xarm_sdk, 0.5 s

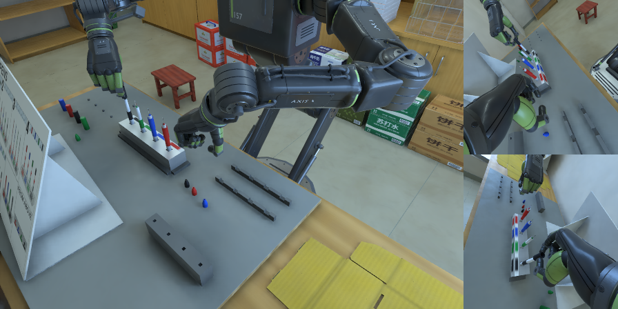R 499 -84 966, 2 3 -100, 50 87 3, 2, tips 18 34 106, 19 58 108, 6 45 65, -10 42 58, -22 41 53. L 474 202 925, -1 0 -100, -8 100 0, 9, tips 17 -30 106, 18 -64 108, 6 -43 74, -10 -40 66, -22 -39 60. Base. Camera 790 610 1361, -52 -54 -66, -70 72 -3
right.set_servo_cartesian([499.3, -83.5, 965.9, 178.2, 0.0, 150.1])
right.set_gripper_position(20)
right.move_thumb(17.6, 33.9, 106.0)
right.move_index(18.8, 57.6, 108.0)
right.move_middle(6.2, 44.8, 65.5)
right.move_ring(-10.4, 41.6, 57.8)
right.move_little(-21.6, 40.7, 52.7)
left.set_servo_cartesian([473.8, 202.1, 925.4, -179.8, -0.4, -175.6])
left.set_gripper_position(80)
left.move_thumb(17.5, -29.7, 106.4)
left.move_index(18.1, -64.2, 107.9)
left.move_middle(5.9, -43.2, 74.0)
left.move_ring(-9.9, -40.0, 65.5)
left.move_little(-21.7, -38.8, 59.6)
base.move(0.0, 0.0, 0.0)

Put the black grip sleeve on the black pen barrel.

right.set_servo_cartesian([499.1, -83.4, 953.3, 178.3, 0.0, 150.1])
right.set_gripper_position(0)
right.move_thumb(17.7, 36.0, 104.9)
right.move_index(19.5, 53.5, 106.0)
right.move_middle(6.3, 44.8, 65.6)
right.move_ring(-10.6, 41.8, 57.4)
right.move_little(-21.2, 40.7, 52.9)
left.set_servo_cartesian([473.9, 202.0, 925.4, -179.8, -0.4, -175.6])
left.set_gripper_position(84)
left.move_thumb(17.5, -29.6, 106.4)
left.move_index(18.1, -64.1, 107.8)
left.move_middle(5.8, -43.6, 73.7)
left.move_ring(-9.9, -40.0, 65.7)
left.move_little(-21.0, -39.5, 58.8)
base.move(-0.2, 0.2, 0.0)
